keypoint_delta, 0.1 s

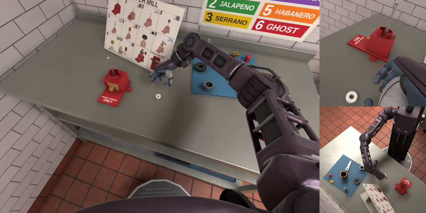R 1 469 409, -12 92 -37, -95 0 31, 17, tips 14 19 91, 14 60 91, 5 37 62, -8 34 55, -17 32 50. Base. Head -2 57. Camera 514, 0 84 54, 100 0 0

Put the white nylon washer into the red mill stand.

R498506495496499501505499499t500503499i500497499m500500500r500500499l500500500
